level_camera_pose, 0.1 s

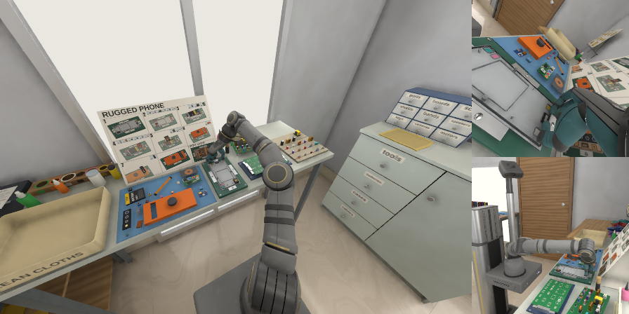R -92 484 557, 0 100 0, -93 0 -36, 9, tips 14 24 90, 15 55 92, 5 37 62. Base. Camera 1351, 0 63 78, 100 0 0
R477621389500600500407500464009t500500500i500500500m500500500 B500500500

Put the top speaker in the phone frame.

R473620385500600500408500461009i499499500
